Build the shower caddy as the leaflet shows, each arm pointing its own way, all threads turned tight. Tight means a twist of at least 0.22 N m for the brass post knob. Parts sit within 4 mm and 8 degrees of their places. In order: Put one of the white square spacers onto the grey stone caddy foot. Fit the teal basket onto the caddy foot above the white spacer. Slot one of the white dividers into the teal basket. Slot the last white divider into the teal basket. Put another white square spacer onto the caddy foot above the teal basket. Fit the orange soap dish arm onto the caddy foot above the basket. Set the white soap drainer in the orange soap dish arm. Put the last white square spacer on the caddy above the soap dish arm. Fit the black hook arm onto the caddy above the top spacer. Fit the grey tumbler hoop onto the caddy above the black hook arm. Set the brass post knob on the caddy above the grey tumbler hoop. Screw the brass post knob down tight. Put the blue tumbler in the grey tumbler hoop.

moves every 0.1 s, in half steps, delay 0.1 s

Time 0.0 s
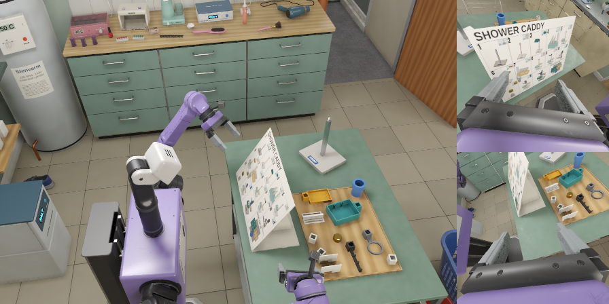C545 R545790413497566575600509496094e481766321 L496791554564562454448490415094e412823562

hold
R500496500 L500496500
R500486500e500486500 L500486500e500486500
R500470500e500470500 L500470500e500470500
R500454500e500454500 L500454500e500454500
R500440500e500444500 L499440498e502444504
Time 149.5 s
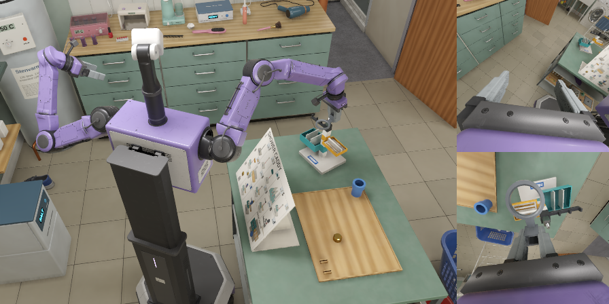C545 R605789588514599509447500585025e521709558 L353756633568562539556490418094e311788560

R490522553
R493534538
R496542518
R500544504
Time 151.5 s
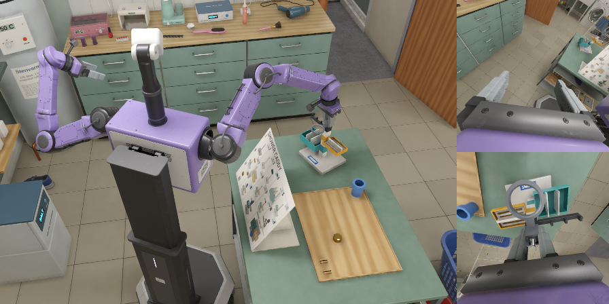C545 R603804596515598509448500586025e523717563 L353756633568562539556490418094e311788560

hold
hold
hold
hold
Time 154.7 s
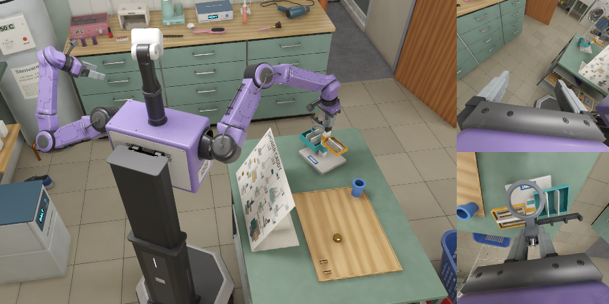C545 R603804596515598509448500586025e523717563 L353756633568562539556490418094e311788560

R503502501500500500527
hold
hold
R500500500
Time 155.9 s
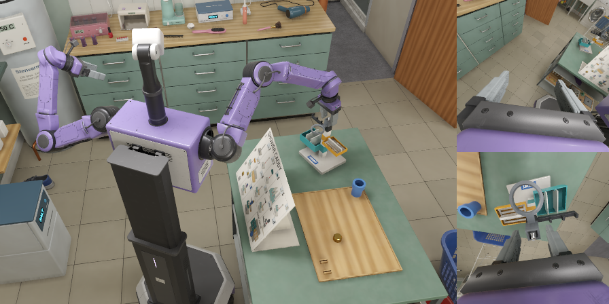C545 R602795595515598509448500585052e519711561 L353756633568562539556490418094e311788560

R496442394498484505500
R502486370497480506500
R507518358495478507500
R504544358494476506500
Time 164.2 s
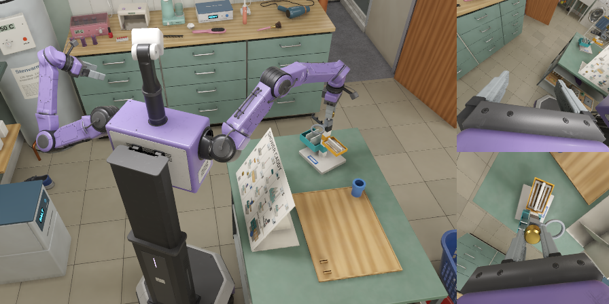C545 R603792596500600500452500412031e537714549 L353756633568562539556490418094e311788560

R500522500
R500520500502508499500
R500514500502546499500
R500508500500590500500e485506524
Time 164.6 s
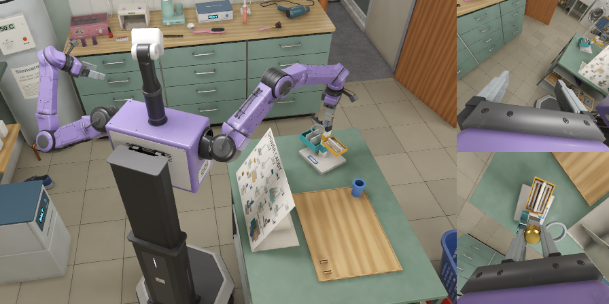C545 R603796596500600500451500413031e537715550 L353756633568562539556490418094e311788560

R500502500500624500500e480508531
R500500500500640500500
R500500500500644500500
R500500500500644500500
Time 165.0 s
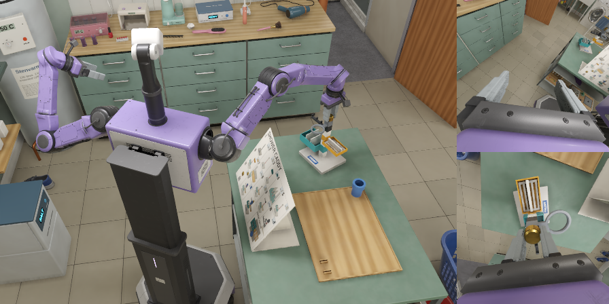C545 R603796596500600500407500462031e534716554 L353756633568562539556490418094e311788560

R500502500500644500500
R500502500500644500500e482512525
R500502500500644500500
R500502500500644500500
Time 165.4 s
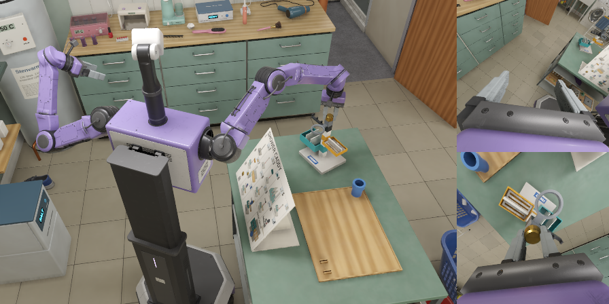C545 R603796596500600500409500541031e531718558 L353756633568562539556490418094e311788560

R500502500500644500500
R500502500500646500500
R500502500500646500500e484514522
R500502500500646500500
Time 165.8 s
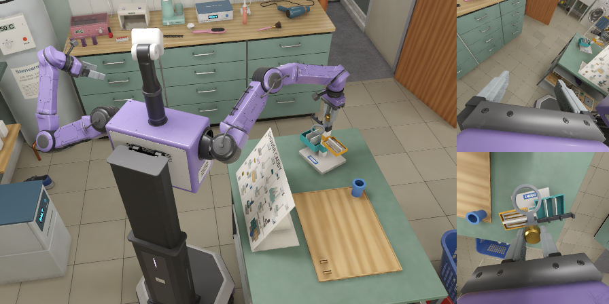C545 R603796596500600500468500595031e530720561 L353756633568562539556490418094e311788560

R501502502500644500500
R501502502500644500500
R501502502500644500500
R501502502500644500500e488512515
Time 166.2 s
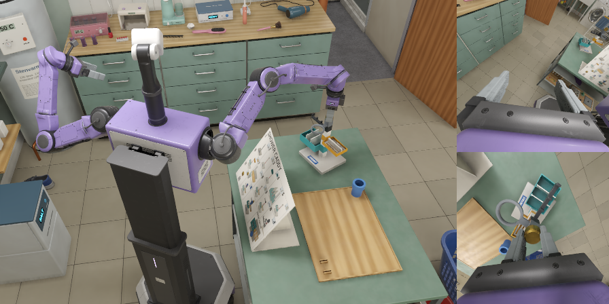C545 R603796596500600500547500588031e528722564 L353756633568562539556490418094e311788560

R501502502500646500500
R501502502500646500500
R501502502500646500500
R501502502500636500500e494512510
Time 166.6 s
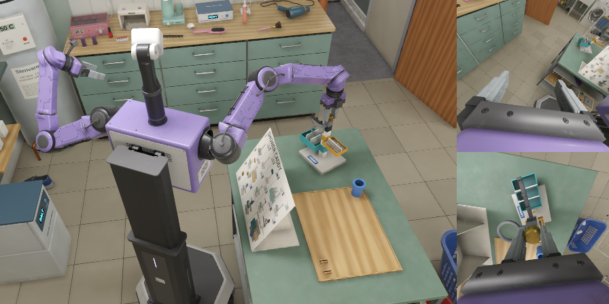C545 R603796596500600500597500526031e527723566 L353756633568562539556490418094e311787560

R501502502500598500500
R501502502500554500500
hold
R501500502500506500500
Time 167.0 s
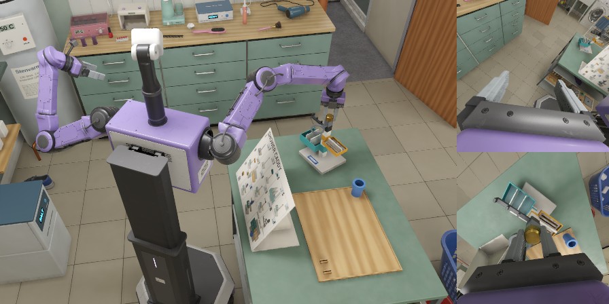C545 R603796596500600500596500473031e526724567 L353756633568562539556490418094e311788560

hold
hold
hold
R501502502500500500512
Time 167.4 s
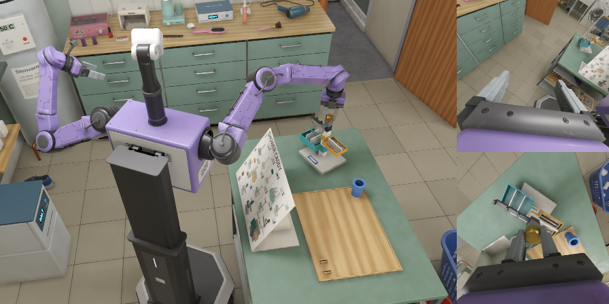C545 R603796596500600500596500472031e526724567 L353756633568562539556490418094e311788560

hold
hold
hold
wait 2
R500500500500486500500
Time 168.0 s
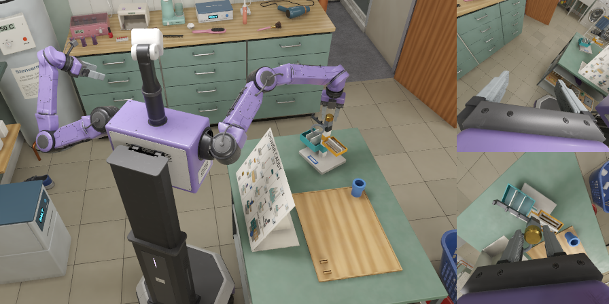C545 R603797596500600500596500472043e526724567 L353756633568562539556490418094e311788560

R500500500500448500500
R499498498500406500500
R502500499500376500500e505494493
R502498499500364500500
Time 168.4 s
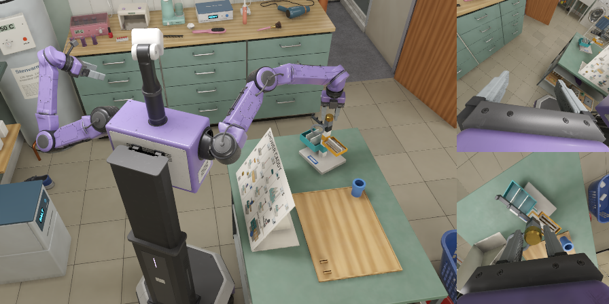C545 R603797596500600500600500503043e526723566 L353756633568562539556490418094e311788560

R500500500500362500500
R500500500500362500500
R500500500500362500500e506492490
R500498500500360500500
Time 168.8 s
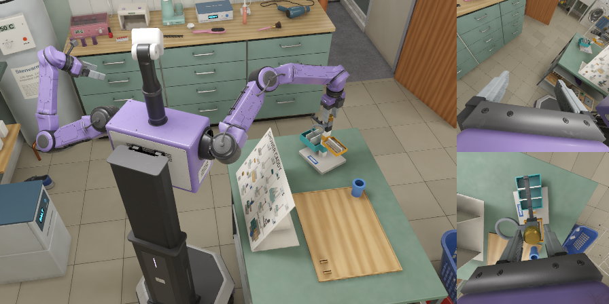C545 R603797596500600500569500572043e528722564 L353756633568562539556490418094e311788560

R500498500500360500500
R500500500500360500500
R500500500500362500500e509490486
R500500500500362500500
